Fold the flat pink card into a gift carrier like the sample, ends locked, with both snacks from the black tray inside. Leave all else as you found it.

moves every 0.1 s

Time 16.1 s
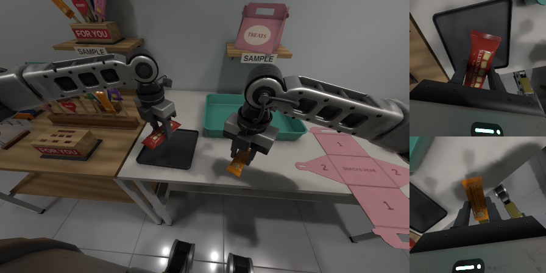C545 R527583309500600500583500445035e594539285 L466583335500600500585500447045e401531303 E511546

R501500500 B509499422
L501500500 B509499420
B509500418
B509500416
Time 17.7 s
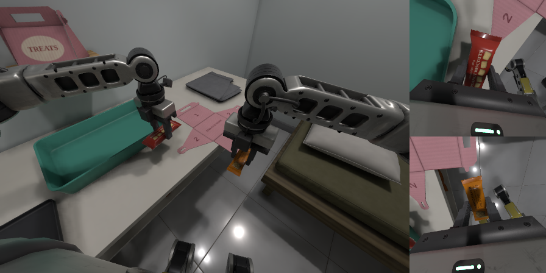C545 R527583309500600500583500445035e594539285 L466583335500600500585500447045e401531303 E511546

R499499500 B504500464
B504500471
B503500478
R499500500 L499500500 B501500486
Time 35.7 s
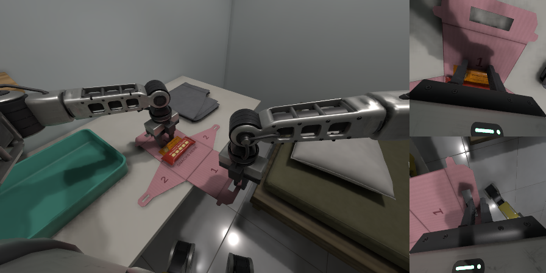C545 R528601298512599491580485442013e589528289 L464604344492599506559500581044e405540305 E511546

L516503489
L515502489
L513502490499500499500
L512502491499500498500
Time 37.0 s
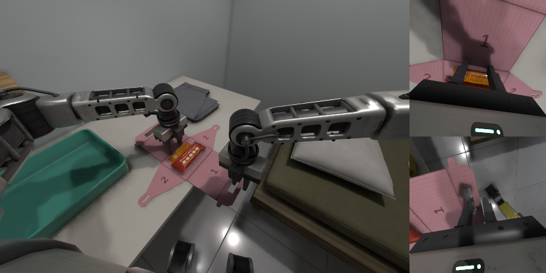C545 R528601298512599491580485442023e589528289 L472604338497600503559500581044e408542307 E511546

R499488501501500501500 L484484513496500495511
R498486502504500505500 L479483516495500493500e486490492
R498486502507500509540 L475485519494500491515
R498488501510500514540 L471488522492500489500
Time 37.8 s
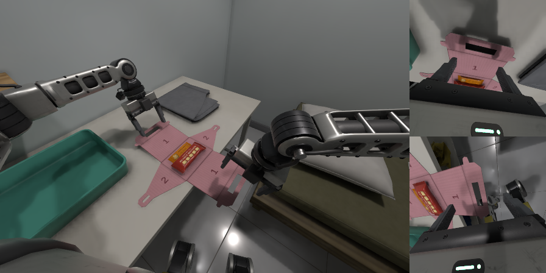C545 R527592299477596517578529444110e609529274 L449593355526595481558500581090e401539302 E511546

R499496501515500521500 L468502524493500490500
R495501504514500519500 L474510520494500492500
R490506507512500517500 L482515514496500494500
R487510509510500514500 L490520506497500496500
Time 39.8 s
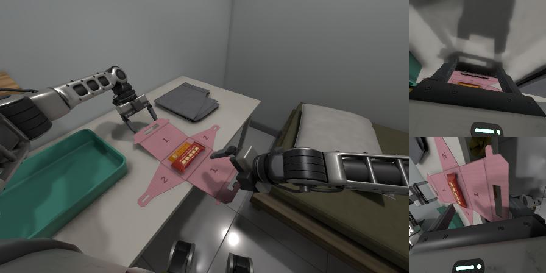C545 R515594307446575539560567456110e614543266 L441600361534591476558500581090e406543305 E511546

R492480506494500491500 L506474496507500510500
R489478508493500490500 L509471494508500511500
R486476511492500489500 L513470490505500507500
R483475513492500489500 L517470487502500503500
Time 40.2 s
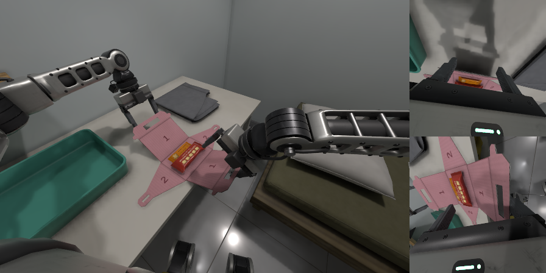C545 R510584311458586530570551450110e605532278 L446587358522596484558500581090e401537302 E511546

R479475515494500492500 L521472485
R476475516497500496500 L524475483
R475477517500500500500 L526479481
R476480518502500502500e479489511 L527482481498500498500e502492503
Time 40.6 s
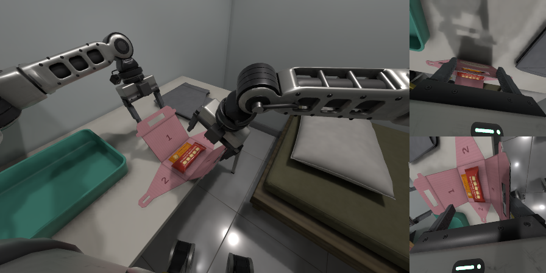C545 R500574318463589527572546448110e592524287 L456577350522596485558500581090e400534302 E511546

R479484516504500505500e485494507 L527487481494501493500
R480487514505500507500e492499504 L526491481491501487500
R481490514505500508500 L526495482489500484500
R481492514505500508500 L524497483488500484500
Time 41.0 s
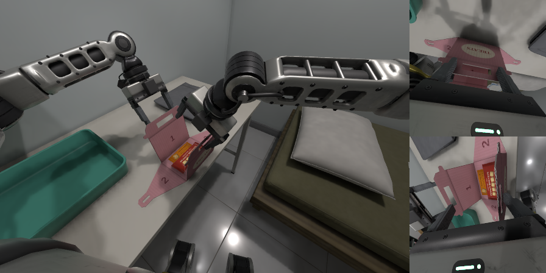C545 R491569325454583532567556451110e587523290 L467573342539588472559500581090e400534302 E511546

R483496513504500505500 L523500484488500484500
R484499512503500503500 L521502485489500484500
R485501511 L518503487489500484500
R487503509 L515504489488500484500
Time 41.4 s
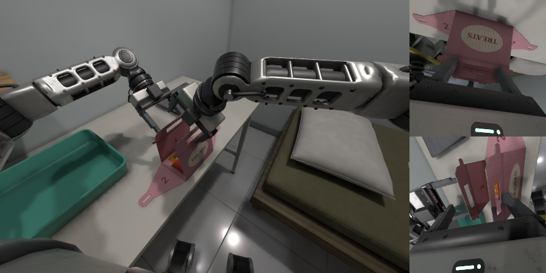C545 R484568330451580535565560453110e582524292 L476574336558570458559500581090e401540302 E511546

R491503506 L512504492488500484500
R494502504 L508503494489500485500
L504501497494500491500
L501500499498500497500
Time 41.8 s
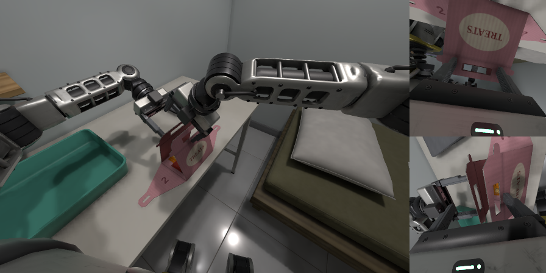C545 R482569331451580535565560453110e579525293 L479575334568553450559500581090e401546301 E511546

L500500500
hold
hold
hold
R499503501496501495496 L501501499496500494500
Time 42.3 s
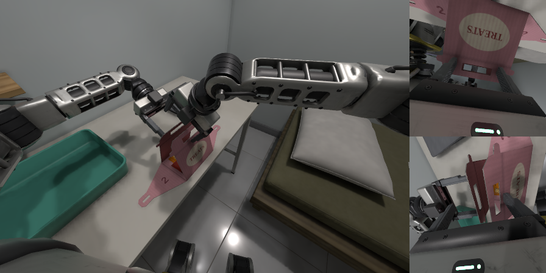C545 R482569331452581535565559453109e579525293 L479575334569552450559500581090e401546301 E511546

R499506502492501489486 L501501499491500487500
R499509501490500486500 L501501499489500484500
R501510500490500485489 L501500500490500486500
R502509498490500485500 L501500500494500492500
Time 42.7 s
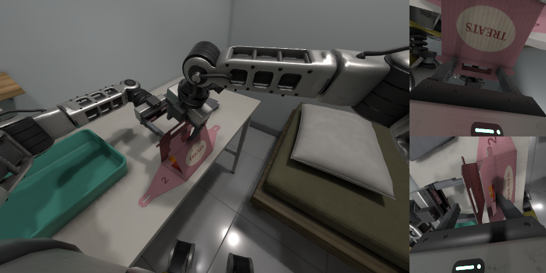C545 R482573331471593522575537445085e568522295 L479575334578529444559500581090e404552300 E511546

R503509497489500485488 L500500500498500497500
R503508497489500485500
R504507497490500486491
R504506497491500487500
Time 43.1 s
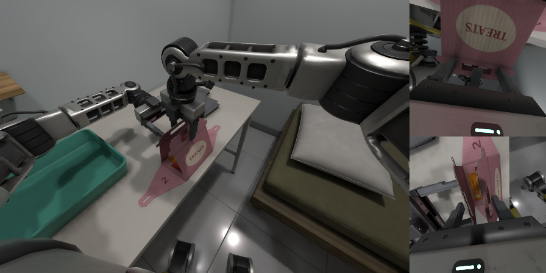C545 R484576330492599506580510441064e555520296 L479575334578528444559500581090e404553300 E511546

R504505497492500490481 L499500500
R503504498496500494500 L494500504
R503504498499500498490 L488500509500500500460
R502504499500500500490 L479500515500500500460
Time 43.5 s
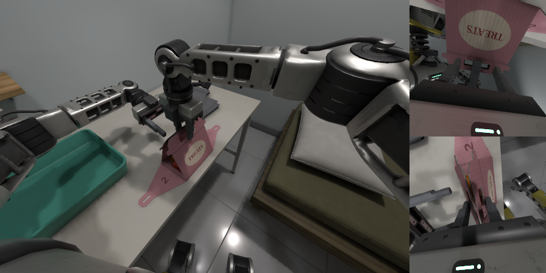C545 R485578329499600501581501441036e550520296 L476575336578528444559500581058e404553301 E511546

R501504500500500500490 L471501521500500500460
R500505500500500500490 L465504524501499502460
R500505500500500499490 L465507523501498503500
R500505500500500499490 L478506514501498503500
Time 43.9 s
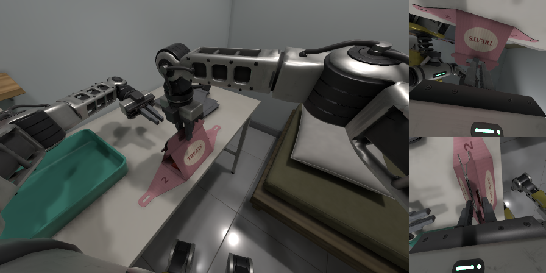C545 R485580329500600500581500441018e550521296 L461577346578530446557500582010e409551304 E511546

R500503500500500500490 L493502505
hold
hold
R500500501500500500497
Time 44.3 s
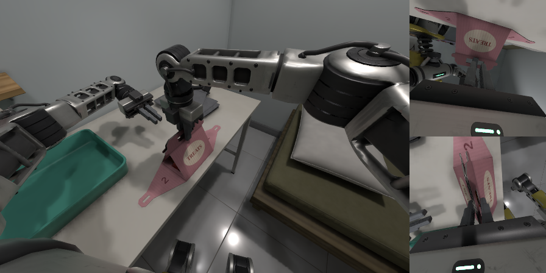C545 R485580329500600500581501441015e550522296 L461577346578531446557500582010e409550305 E511546

hold
hold
hold
R500500500500500500494
hold
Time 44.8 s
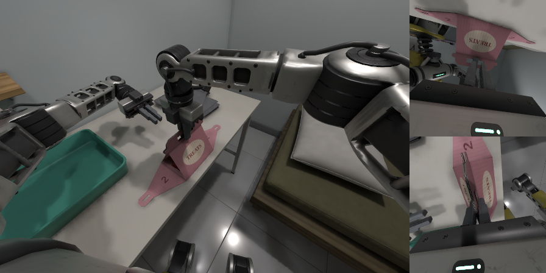C545 R485580329500600500581500441007e550522296 L461577346578531446557501582010e409550305 E511546

R500499500500500500497
hold
R500499500500500500497
hold
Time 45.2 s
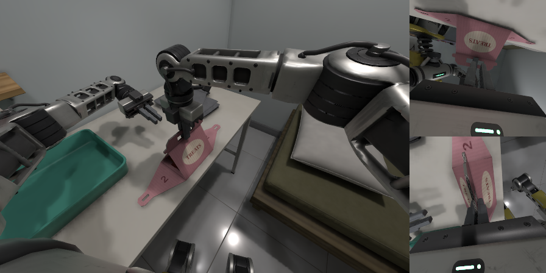C545 R485580329500600500581500441003e550522296 L461577346578531446557500582010e409550305 E511546

R500497500 L497503501500500501496
R500492500 L491507504502498503500
R504488504500506500500 L484512507503496506497e494493497
R512487512500514500500 L476517510505494509500
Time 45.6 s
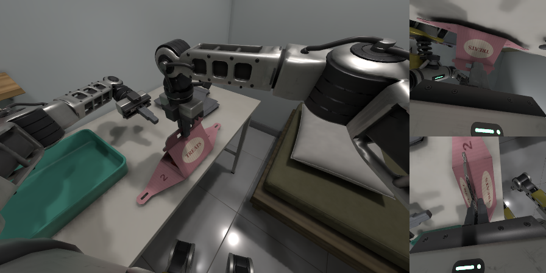C545 R486577330500600500579500439003e550520296 L457580348578536449554501584000e408549305 E511546

R519488518500522500500 L471520513506492511500
R521488520499529500500 L469523514506491512500
R515491517500533500500 L468523514506492513500
R506496510500535500500 L468523514507492513500
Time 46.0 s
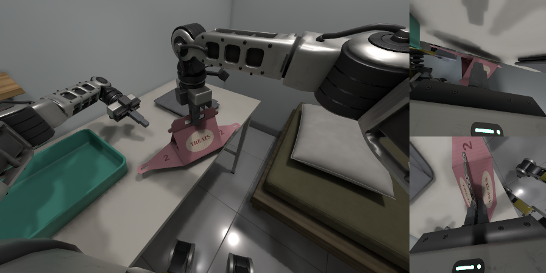C545 R494572337500600500548500412003e553518296 L444590354576553462543502590000e405547303 E511546

R498500504500535500500 L469523514507492512500
R494501502500535499500 L470523513506492512500
R495502502500534499500 L478521510504493510500
R495502501500531500500 L491519504
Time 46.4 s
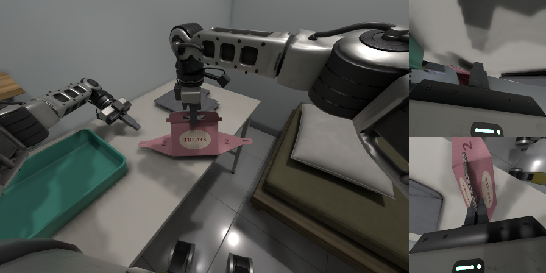C545 R492572339501600500498500400003e550517295 L432599359569568476532500595000e403547302 E511546

R496501501501525501500 L500513500501499501500
R497500500500517500500 L502506500
R499500500500510500500 L500501500
R499500500500505500500
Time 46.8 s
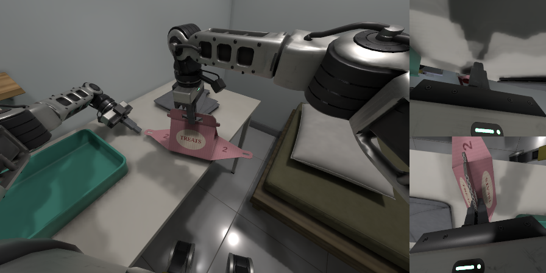C545 R491573339500600500470500405003e548517295 L432603359569569477531500595000e404548302 E511546

hold
hold
R500501500 L507500497
L515500495
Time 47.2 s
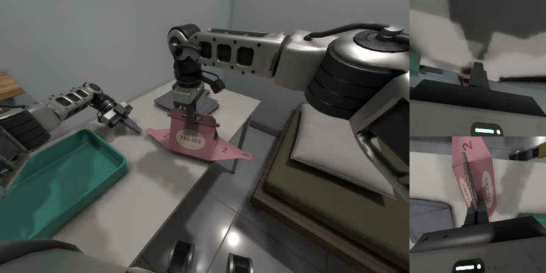C545 R491573339500600500468500405003e548517295 L433603359568569477532500595000e403548301 E511546

L518500494
R500501500 L518499494
R500503500 L514496496500500499500
R500507500 L509493497499500498500e496494497
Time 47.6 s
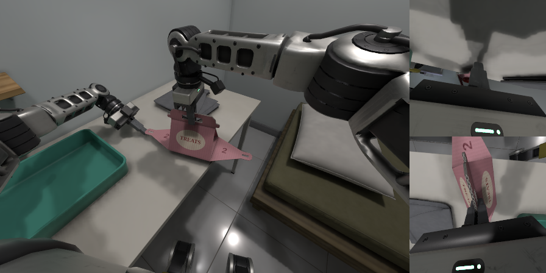C545 R491574339500600500469500405003e548518295 L440602356569569477532500595000e400549298 E511546

R500511500 L509491497498500496500e498496499
R500513500 L512489496498500494500
R500512500 L517486494498500492500
R500510500 L520481493498500491500
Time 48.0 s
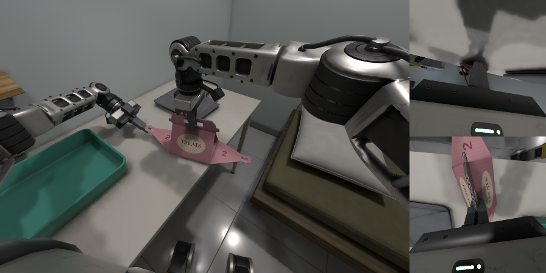C545 R491579339500600500469500405003e548520296 L445597354574563476532500595000e398548297 E511546

R500507500 L524478492497500490500
L526479492496500489500
R500501500 L527483491496500488500
L527486491496500487500
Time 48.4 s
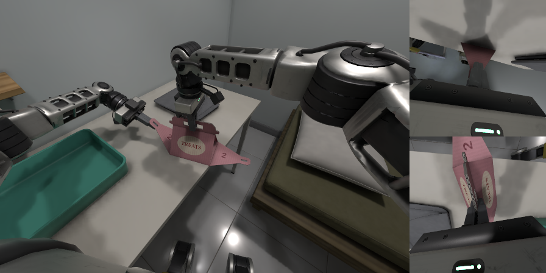C545 R491580339500600500468500405003e548521296 L455589351582551473531500595000e397549296 E511546

L526491491496500488500
L525495492496501489500
L521498493497501492500
L516498495498500495500
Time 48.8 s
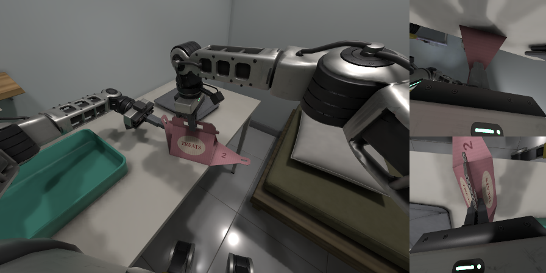C545 R491580339500600500468500405003e548521296 L466585347589533470532500595000e398553296 E511546

L512499496
L508500497500500499500e499498499
L506500498
L506500498
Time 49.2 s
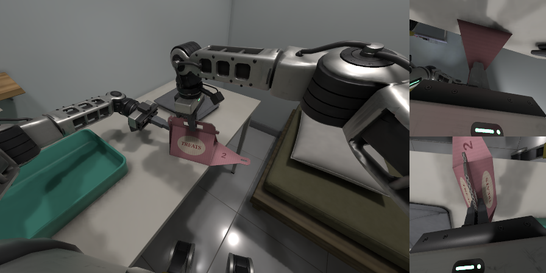C545 R491581339500600500469500405003e548521296 L471585346590531470532500595000e399553296 E511546

L504500499
hold
L501500500
hold
L500500500
L494500502
